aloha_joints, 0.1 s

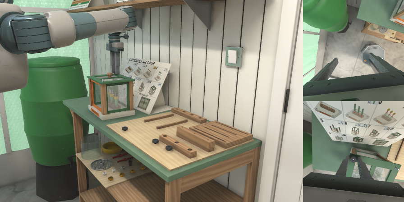R joints 98 11 -101 64 -79 85 -104, 729 -39 211, 0 0 -100, -40 -92 0, 35. L joints 110 78 -83 128 -69 108 -127, 397 420 338, 0 0 -100, 0 -100 0, 128. Torso joints 783. Base. Camera -484 -1012 456, 83 50 -26, 52 -86 0
[1.922, 1.370, -1.442, 2.237, -1.211, 1.892, -2.211, 1.00, 1.715, 0.185, -1.758, 1.117, -1.372, 1.488, -1.824, 0.27, 0.783, 0.000, 0.000, 0.000]

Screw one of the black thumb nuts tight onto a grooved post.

[1.922, 1.370, -1.442, 2.237, -1.212, 1.891, -2.211, 1.00, 1.715, 0.182, -1.760, 1.110, -1.371, 1.490, -2.073, 0.27, 0.783, 0.000, 0.000, 0.000]
